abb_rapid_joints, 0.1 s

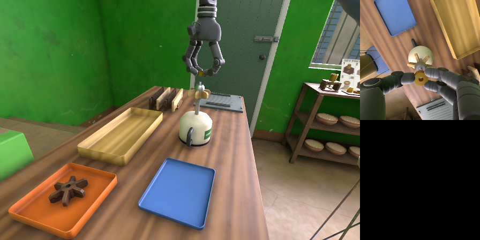R joints 138 21 -125 101 -68 41 -172, 743 -84 269, -2 -1 -100, 92 -40 -1, 18, tips 0 -21 158, 15 19 160, -15 20 160. Torso joints 523. Camera 586 527 394, 32 -84 -45, -93 -38 5
MoveAbsJ [137.5,20.7,-124.7,100.7,-68.0,40.7,-172.5], vmax, fine, tool0;
g_MoveTo 17.9;
Set_thumb [0.0,-21.4,158.2];
Set_index [15.2,18.5,159.9];
Set_middle [-15.2,19.5,160.1];
Set_torso [522.8];

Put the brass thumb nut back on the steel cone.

MoveAbsJ [137.0,21.1,-125.3,101.9,-65.5,38.9,-170.9], vmax, fine, tool0;
g_MoveTo 3.4;
Set_thumb [0.0,-16.8,156.5];
Set_index [15.2,13.7,157.2];
Set_middle [-15.2,14.1,157.4];
